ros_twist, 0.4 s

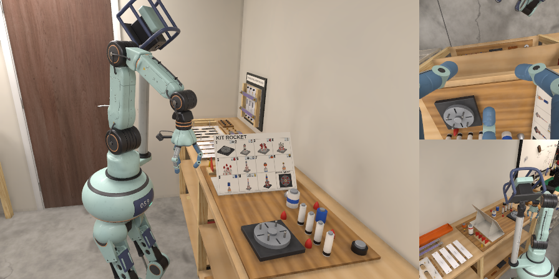R 338 -61 1136, 0 0 -100, 0 100 0, 76, tips 0 -50 147, 38 22 147, -38 22 147. Base. Camera 830 -911 1595, -39 86 -34, 91 42 2

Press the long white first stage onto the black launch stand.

twist: {linear: {x: 0.000, y: 0.000, z: 0.000}, angular: {x: 0.00, y: 0.00, z: 0.00}}
gripper: {position: 0.066}
thumb: {thumb_x: 0.000, thumb_y: 0.011, thumb_z: -0.001}
index: {index_x: -0.003, index_y: -0.002, index_z: 0.000}
middle: {middle_x: 0.003, middle_y: -0.002, middle_z: 0.000}
cmd_vel: {linear: {x: 0.102, y: -0.060}, angular: {z: 0.400}}
